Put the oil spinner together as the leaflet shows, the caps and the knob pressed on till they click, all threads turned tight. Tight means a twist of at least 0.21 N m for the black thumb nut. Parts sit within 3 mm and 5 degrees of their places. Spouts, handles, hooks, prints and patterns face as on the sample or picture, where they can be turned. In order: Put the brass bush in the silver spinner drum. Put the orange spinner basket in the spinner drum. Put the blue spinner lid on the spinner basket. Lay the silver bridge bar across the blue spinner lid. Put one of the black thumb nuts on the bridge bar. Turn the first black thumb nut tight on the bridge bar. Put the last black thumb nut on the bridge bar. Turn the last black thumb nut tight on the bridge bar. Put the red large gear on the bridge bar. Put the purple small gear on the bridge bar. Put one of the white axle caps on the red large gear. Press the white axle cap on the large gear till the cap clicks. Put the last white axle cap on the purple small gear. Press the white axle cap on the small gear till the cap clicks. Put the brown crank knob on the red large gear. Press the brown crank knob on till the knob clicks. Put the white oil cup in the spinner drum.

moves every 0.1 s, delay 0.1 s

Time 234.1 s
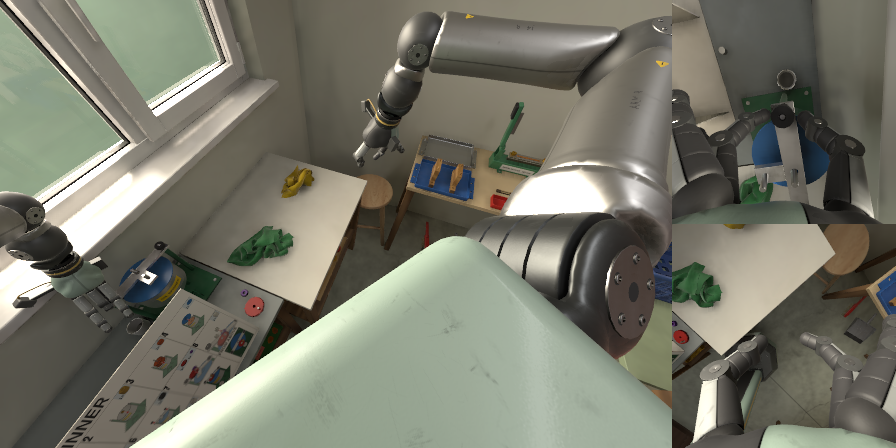C557 R525612379486597522585500553037t500472645i523602629m500526646r477602629e601534333 L343655288486596476419504559031t500525645i523399631m500476646r477401632e373552244

Lr500497497
L501500499501502500500t500496500i500499499m500503500
L502500498501505500500t500495500m500504500r500499499
L503500498500509500500t500495500m500504500
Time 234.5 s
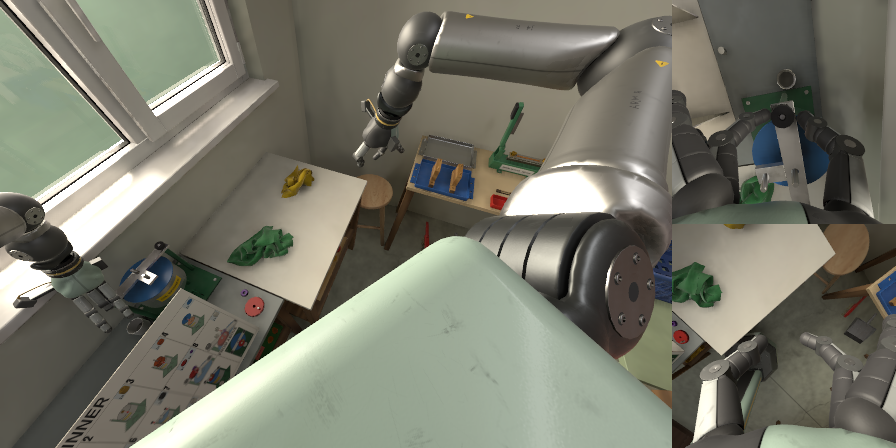C557 R525612379486597522585500553037t500472645i523602629m500526646r477602629e601534333 L343656288486596477421504562027t500523645i523398629m500478646r477400631e372552243

L502500498500512500500t500499500m500501500
L502499498500525501500t500494498i500502502m500510497r500499499
L503500498500543501500t500486495i500504504m500521492r500502502
L504500497501554500500t500480492i500506505m500528487r500505504e487489470
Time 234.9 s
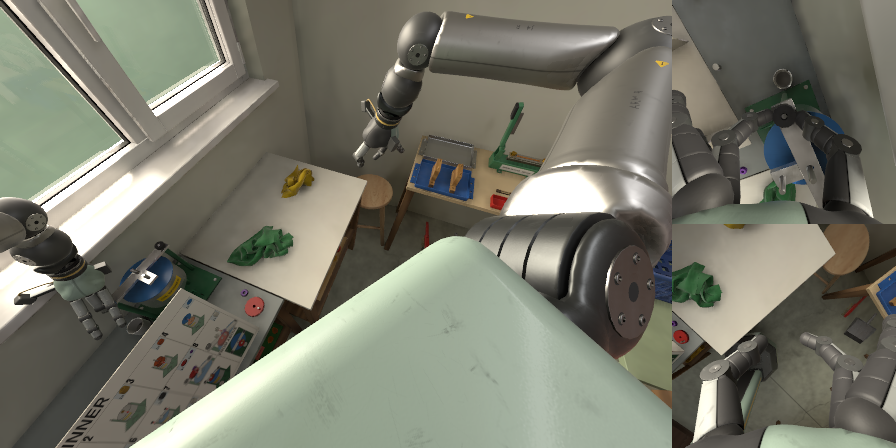C557 R525612379486597522585500553037t500472645i523602629m500526646r477602629e601534333 L344656288479596481443503582022t500521645i523398630m500481646r477400631e371550241

L503499496501556500500i500506505r500507506e485497461
L502499496501557500500t500481492i500506505m500527487r500507505e486501458
L501499495500558500500i500506505m500526488r500507505e489497461
L500499496502555504500t500482493i500507505m500525489r500506504e491502454
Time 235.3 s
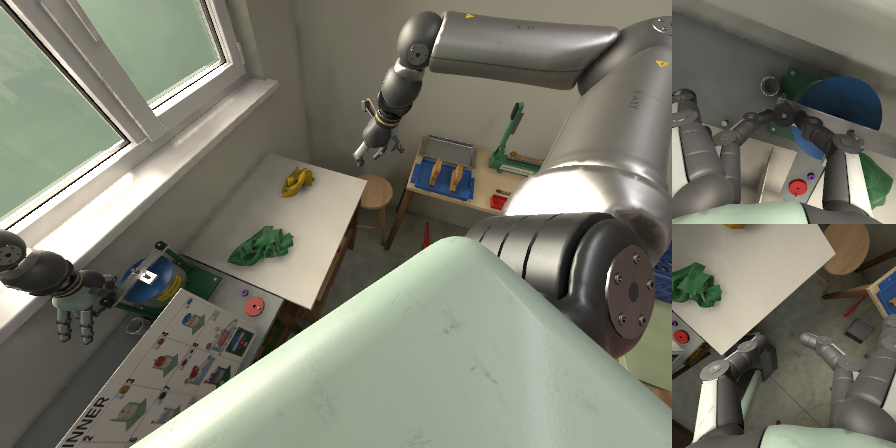C557 R525612379486597522585500553037t500472645i523602629m500526646r477602629e601534334 L344656288473596506533503594019t500520644i523405636m500482646r477408638e364547221

L499500496507552509500t500483493r500506504e492507446
L499499497508539510500m500524490r500505503e497505454
L499498498505519506500t500484494i500504502
Lt500485494i500504503m500523490
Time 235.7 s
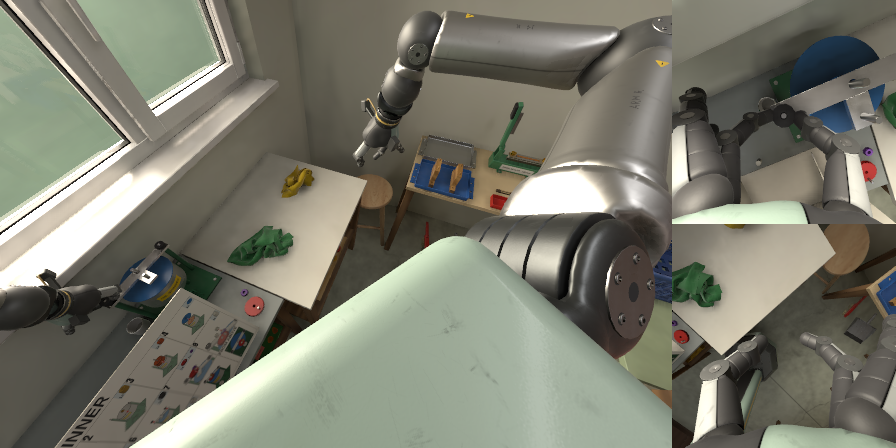C557 R525611380486597522585500553037t500472645i523602629m500526646r477602629e601534334 L344656288472592529577504563019t500519644i523411640m500482646r477414641e362548205

Li500505503r500503501
L499498500500500500500t500486494m500522491
Li500499499m500521491r500503501
Lt500486495i500500499r500504502
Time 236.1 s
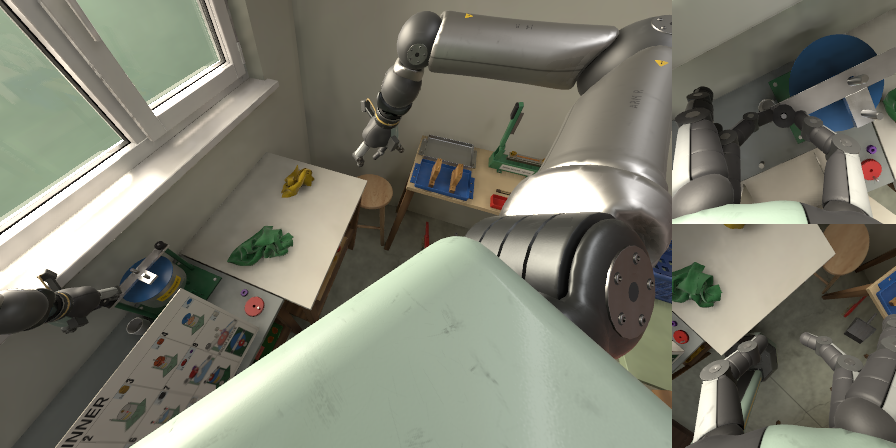C557 R525612379486597522585500553037t500472645i523602629m500526646r477602629e601534334 L344656287473592529578504562020t500520644i523417643m500482646r477417643e362548203

L499498500500498499500t500493498i500499500m500511497r500501501
L499498500499496498500t500499500i500501501m500500501r500499499
L500498500497492497500t500501500m500499500r500498499e500503512
L500498501495488495500
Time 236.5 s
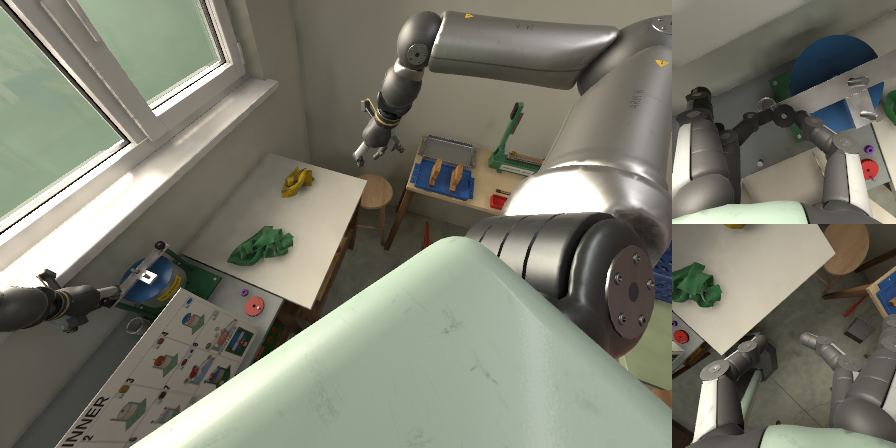C557 R525612380486597522585500553037t500472645i523602629m500526646r477602629e601534334 L344656288473593526575503566023t500521645i523416643m500480647r477418643e362548206

L501498501495476494500t500501499m500500499
L502498501496460494500m500499499
L503498501497449496500t500503500m500498500
L502498502499444498500m500498500
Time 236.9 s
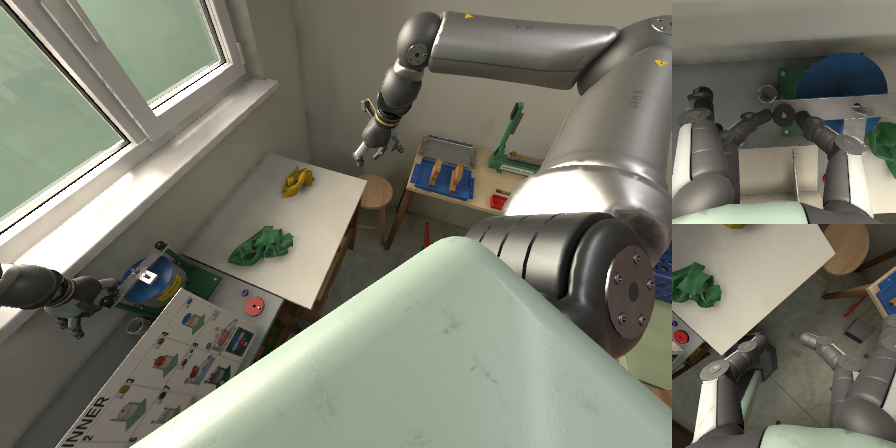C557 R525612380486597522585500553037t500472645i523602629m500526646r477602629e601534334 L344655288473596509541502591026t500523644i523416643m500479646r477417643e363549215

L501499502499443499500t500502500e512507544
L500499502499444500500i500492495r500492495
L498499502499444500500i500491494m500499500r500487491e517505545
L497502500500444500500t500501500i500486490r500487491e519499542
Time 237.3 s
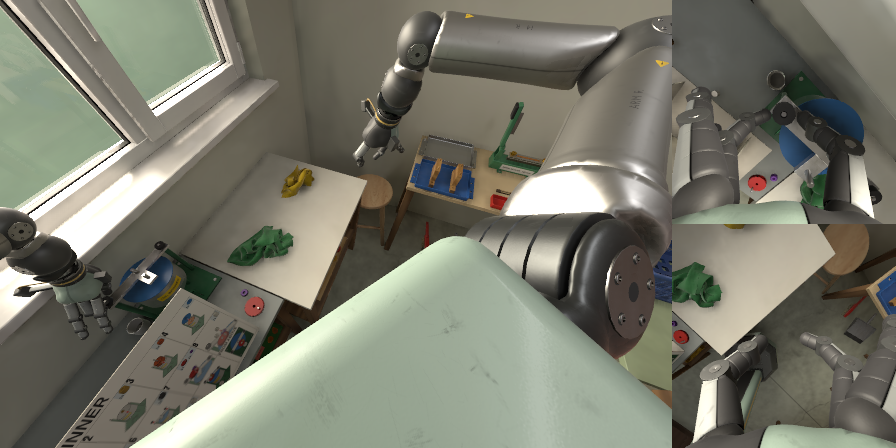C557 R525612379486597522585500553037t500472645i523602629m500526646r477602629e601534333 L344655288477596486459504591029t500525645i523412641m500477646r477414641e367552232

L497501499500456500500r500488491
L499500498500478500500i500492493r500491494
hold
Li500496496r500497498
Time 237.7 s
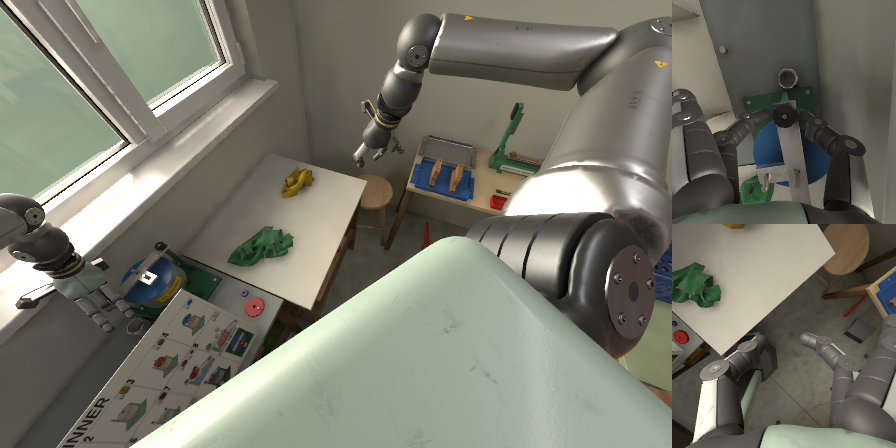C557 R525612379486597522585500553037t500472645i523602629m500526646r477602629e601534333 L343656288487596476419504559030t500525645i523403634m500477646r477399631e372554243

Li500498498
L500499499i500497497
Lt500499500i500494494m500501500
L500499499500503501500t500496500m500504500
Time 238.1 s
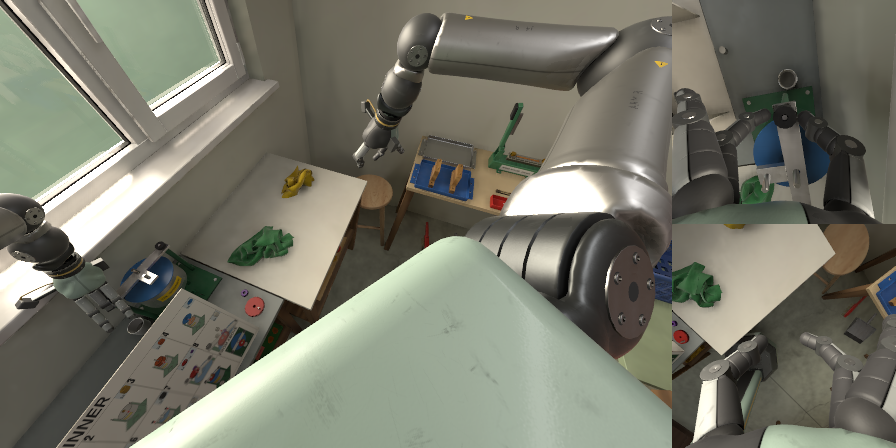C557 R525612379486597522585500553037t500472645i523602629m500526646r477602629e601534333 L343656288487596476420504559030t500525645i523405635m500477646r477397629e372554243

L499498499500506501500
L500498499500510500500t500496500m500504500
L501499499500516500500t500499500
L502500498500532500500t500494498i500497497m500512496r500502502e494488489
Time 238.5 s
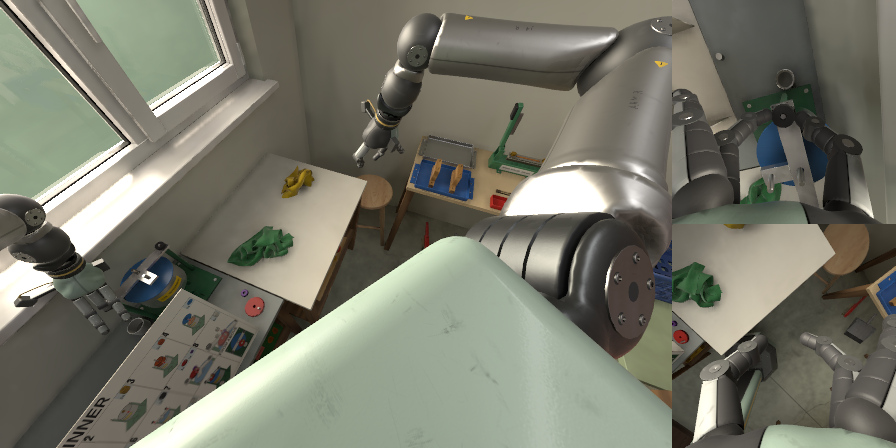C557 R525612379486597522585500553037t500472645i523602629m500526646r477602629e601534333 L343656288484596478427503568024t500521645i523402634m500479647r477398629e372553242

L503500498500548500500t500487495i500500499m500522491r500505504
L503500496500556500500t500482492i500503502m500529486r500508506e486491467
L502499495501556500500t500483493i500504503m500527487r500507505e485499459
L501499495501558500500t500482493i500503502m500528487r500506505e486502456
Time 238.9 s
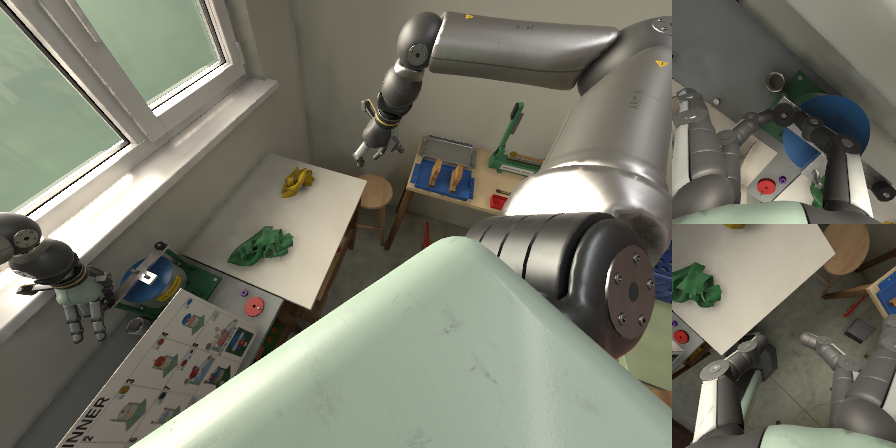C557 R525612379486597522585500553037t500472645i523602629m500526646r477602629e601534333 L344656288472596496499504600020t500520644i523409638m500482646r477405635e366548228

L500499496501557502500i500502501r500507504e489500458
L499499496504554507500r500507504e492498454
L498499496508550510500i500499499r500507504e493500451
L498498497506532508500r500507504
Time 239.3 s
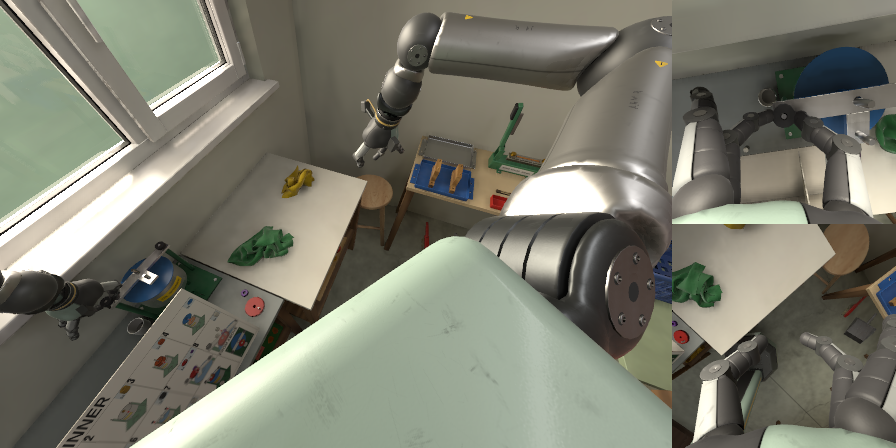C557 R525612379486597522585500553037t500472645i523602629m500526646r477602629e601534334 L344656287472594520565503576019t500520644i523415642m500482646r477412640e363547213

L498498499503513504500r500507504
Lr500507504
hold
L499498500500499500500t500485494i500496497m500521491r500503501
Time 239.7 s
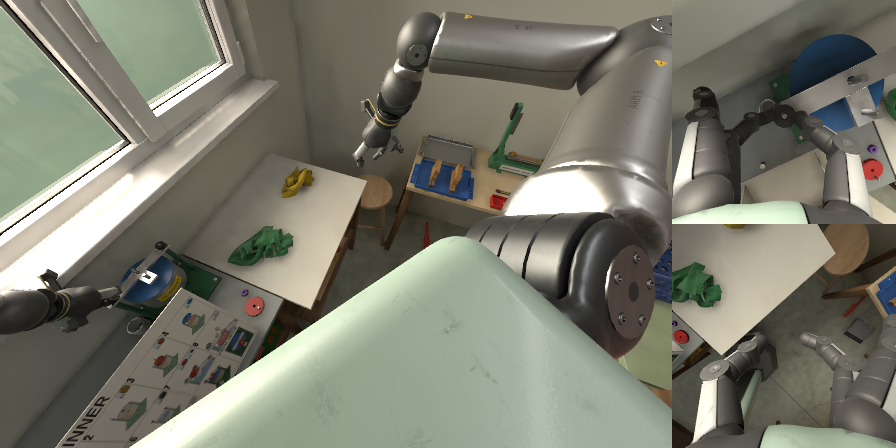C557 R525612380486597522585500553037t500472645i523602629m500526646r477602629e601534334 L344656287472591530579504561019t500520644i523416643m500483646r477420644e362547204

L499498500499497499500t500494498i500498499m500509497r500499499
L499498501498494498500t500501500i500499500m500500501r500497498
L499498501496490496500m500499500e500506515
L499498501494484494500t500501500
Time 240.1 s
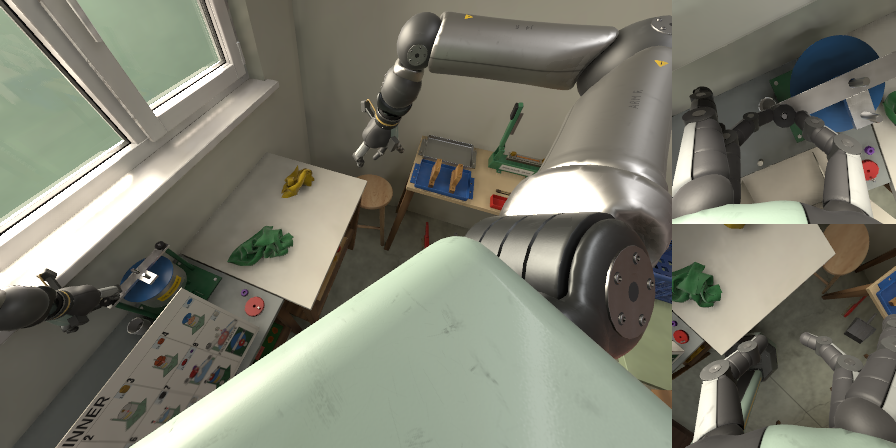C557 R525612380486597522585500553037t500472645i523602629m500526646r477602629e601534334 L344656288473593525574504567023t500522644i523416643m500481647r477419643e362548207

L501498501495469494500t500501500m500500499r500499500
L502497502497454495500t500502500i500497498m500497500r500496498
L503498502498446497500t500502500
L502499502499444499500t500502500m500498499e510505545
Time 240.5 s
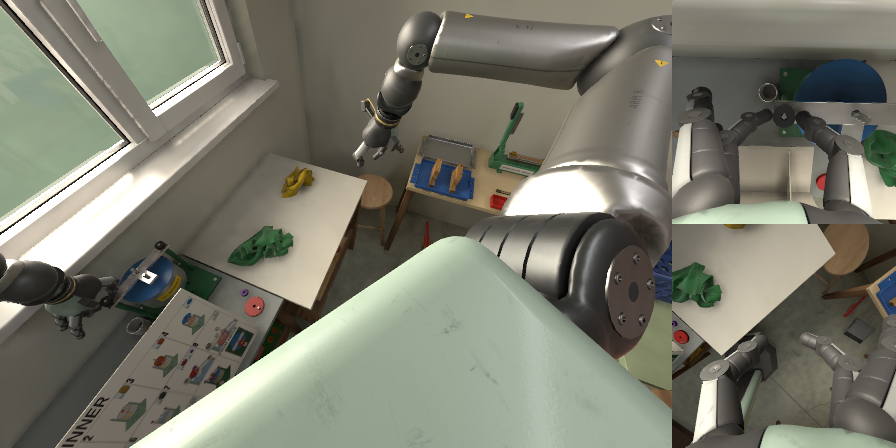C557 R525612379486597522585500553037t500472645i523602629m500526646r477602629e601534334 L344655288472596507533503594027t500523644i523415642m500478646r477417642e363549217

L501499502500443500500t500501500i500495497r500495497
L499498502500444500500i500490493m500499500r500490494e515507541
L499501500500443499500i500490493r500489493e517503543
L497502499500446500500i500491493r500490493e518501541
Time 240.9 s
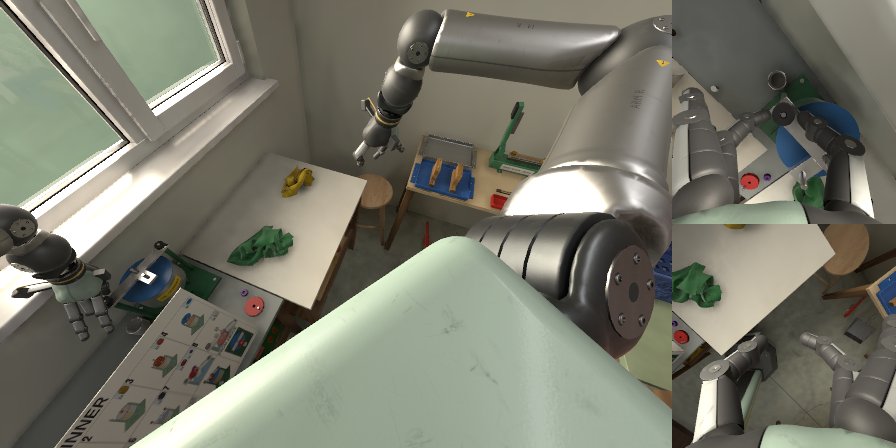C557 R525611379486597522585500553037t500472645i523602629m500526646r477602629e601534333 L344655288478596484451503587029t500525645i523407637m500477646r477409638e368552234

L497500500500465501500t500501500i500493494r500492494
L499499499500487500500r500494495
Li500496497
Li500496496m500499500r500499498
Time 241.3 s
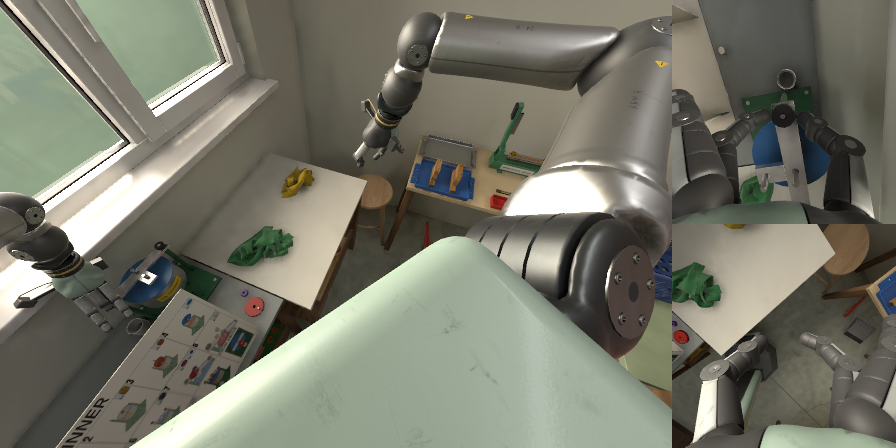C557 R525612379486597522585500553037t500472645i523602629m500526646r477602629e601534333 L343655288486596476420503559030t500525645i523401632m500477646r477399631e373553243

Li500497497r500497497
hold
L500500499500501500500t500498500m500503500r500496496
L501500499500503500500t500496500m500504500
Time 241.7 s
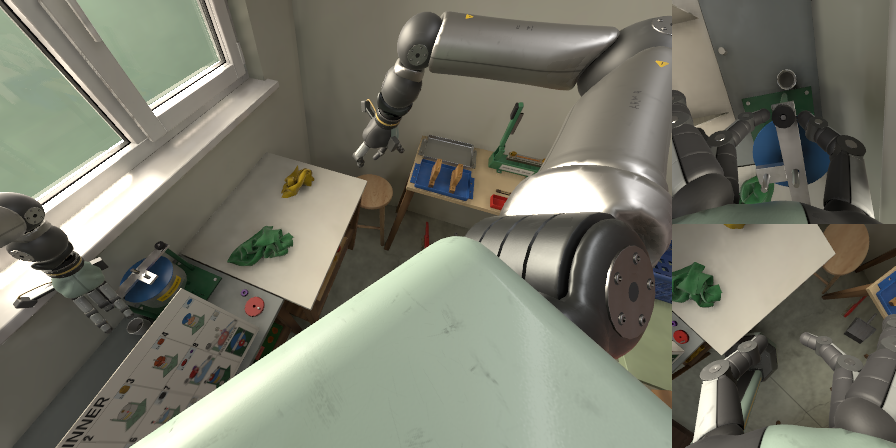C557 R525612379486597522585500553037t500472645i523602629m500526646r477602629e601534333 L343655288486596476420503560031t500525645i523398629m500476646r477401632e373553244

L501500499500507500500
L501499498500511500500t500496500m500504500
L502499498500522501500t500499500r500496497
L503499498500540501500t500494498i500504503m500511496r500498498e492486484
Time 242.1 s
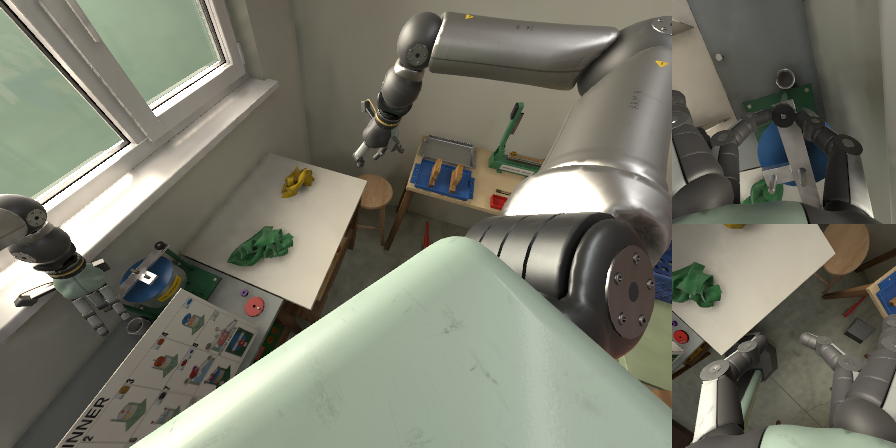C557 R525612379486597522585500553037t500472645i523602629m500526646r477602629e601534333 L343656288483596478429504570024t500522645i523397629m500480646r477402633e372552243

L503500497500552500500t500487495i500506505m500521491r500501501
L502500495500557500500t500482493i500506505m500528487r500506505e485496463
L501499495500557500500t500483493i500506505m500526488r500506505e485503458
L500499495500557500500t500481493i500506505m500527488r500507505
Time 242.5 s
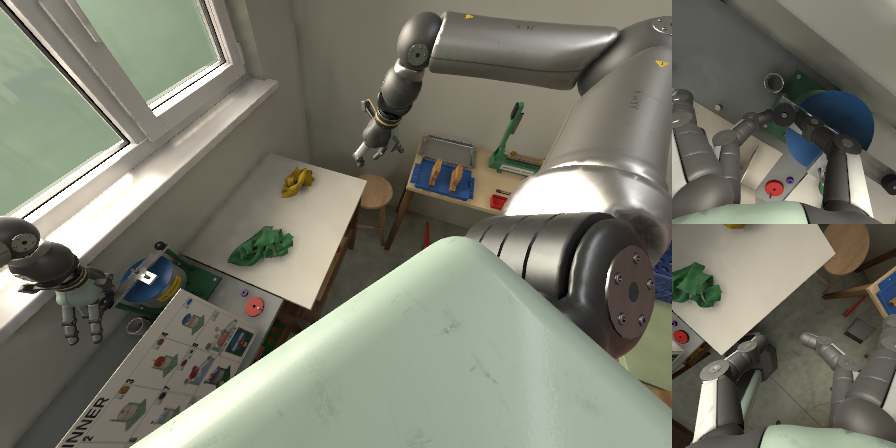C557 R525612379486597522585500553037t500472645i523602629m500526646r477602629e601534333 L344656288472596496498504600020t500520644i523403634m500482645r477403634e367547231

L500499496502555502500i500507505r500506504e490500456
L498499497506553508500i500507504r500505503e491506447
L498499497508544510500i500507504r500506504
L498498498505523507500i500507504m500528487r500507504
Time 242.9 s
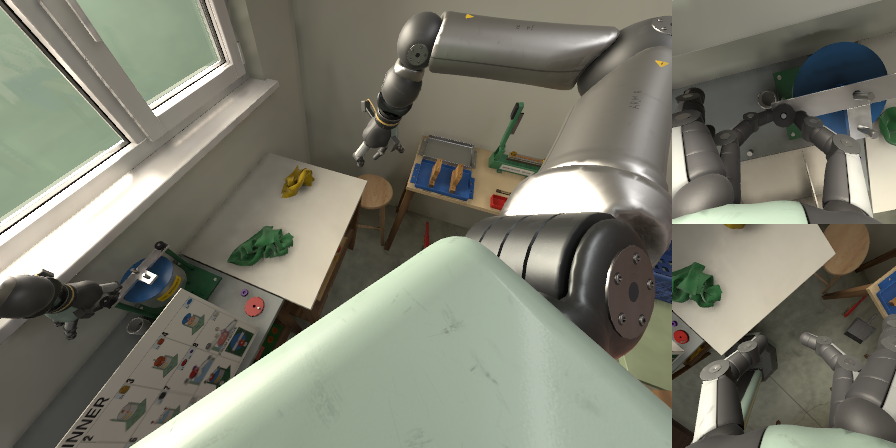C557 R525612379486597522585500553037t500472645i523602629m500526646r477602629e601534334 L344656287472592526574504567020t500520644i523412640m500482646r477411640e362549205

L498498500502507502500t500482493i500507504m500527488
Lt500483493i500507504m500526488
Li500506503m500525489r500504502
L501499499500500500500m500524489r500504502
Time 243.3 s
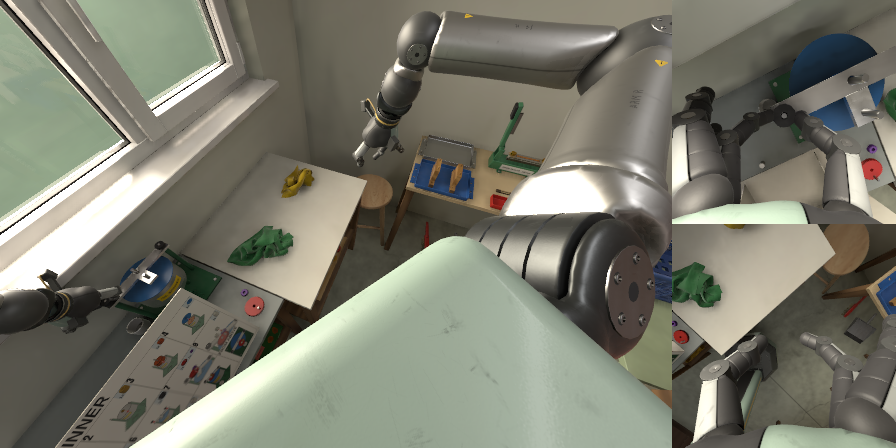C557 R525612380486597522585500553037t500472645i523602629m500526646r477602629e601534334 L344656287473592529579504562020t500520644i523419644m500482646r477416643e362549203

hold
Lr500503501
Li500501500
L500499500500499500500t500488496m500518493
L499498500499497499500t500497499m500505499r500499500
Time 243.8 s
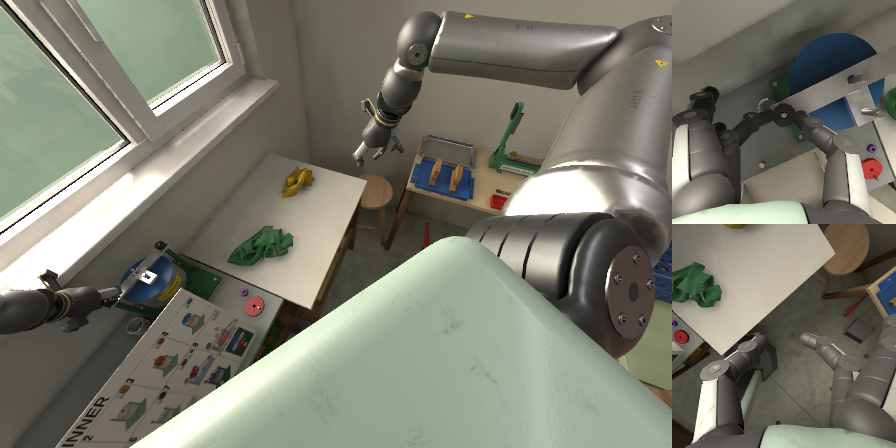C557 R525612380486597522585500553037t500472645i523602629m500526646r477602629e601534334 L344656287473592529579504562020t500520644i523422645m500482646r477421645e362549203

L498498501497494498500t500501500i500499500m500499500
L498498501495489496500r500499500
L500498501495482494500t500501500
L502498501496466494500m500499500
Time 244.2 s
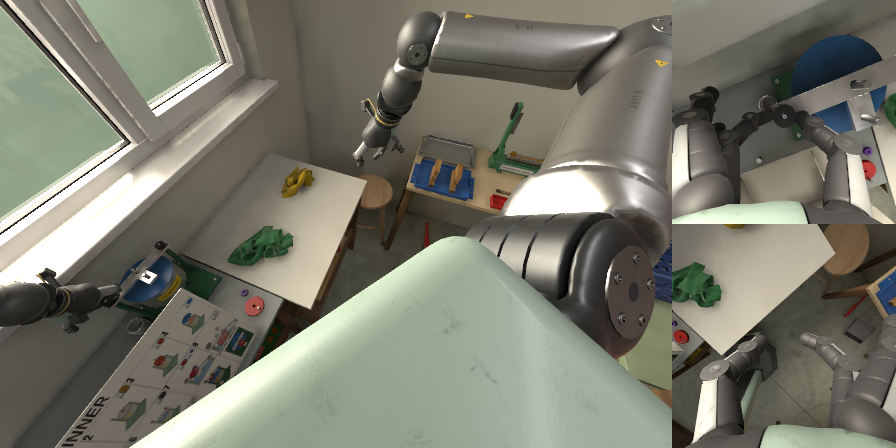C557 R525612380486597522585500553037t500472645i523602629m500526646r477602629e601534334 L344656288473594523573504568023t500522645i523421645m500481646r477420645e362548208

L503497501497452496500t500502500m500498500
L503498501498446498500m500498500
L501499502500444499500t500502499e511507545
L500499502500444500500t500501500i500493496m500499500r500493496
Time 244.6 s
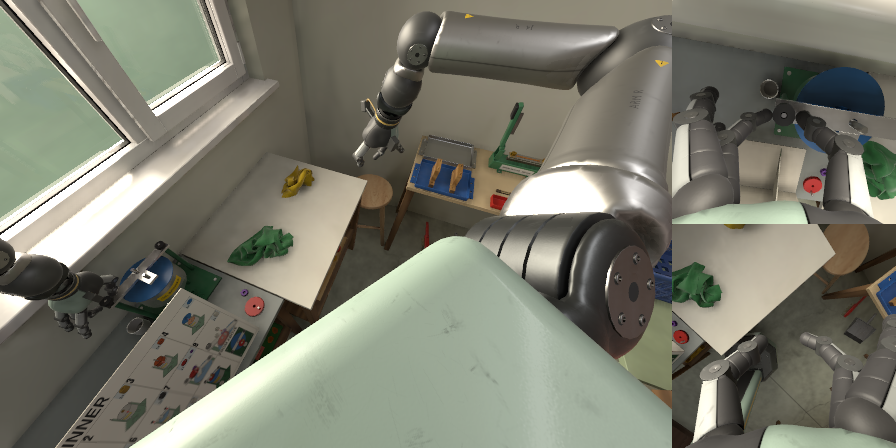C557 R525612379486597522585500553037t500472645i523602629m500526646r477602629e601534334 L344655288472596502518504598027t500523645i523421645m500479646r477420645e364550222

L499499502500444500500t500501500i500486492m500499500r500487492e515508544
L498502500500443500500i500485491m500499500r500486492e518504542
L497502499500449500500i500485490m500499500r500487491e518500537
L498500499500470500500i500489492m500499500r500489492
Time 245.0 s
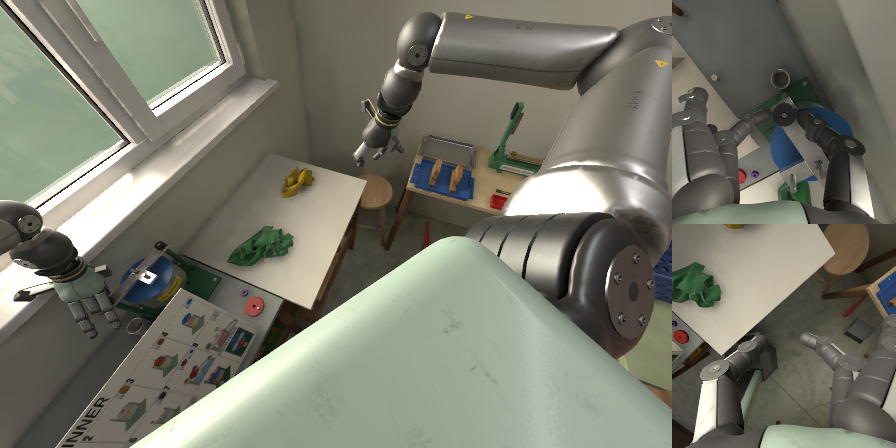C557 R525612379486597522585500553037t500472645i523602629m500526646r477602629e601534333 L344656288480596480439503579029t500524644i523410639m500477646r477409638e370553239

L499498499500490500500t500501500i500492494
Li500495496r500495496
hold
Lt500499500m500502500r500498498
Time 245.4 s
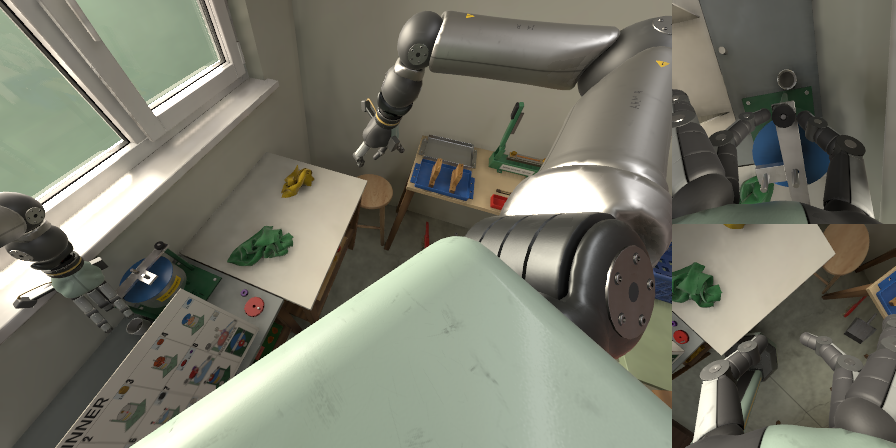C557 R525612379486597522585500553037t500472645i523602629m500526646r477602629e601534333 L343655288486596476420504559030t500525645i523398630m500477646r477399631e373552244

L500500498500503500500t500496500m500505500
L501500498500506500500
L501499498500510501500t500496500m500504500r500499499
L501499498500518501500t500499500m500503499
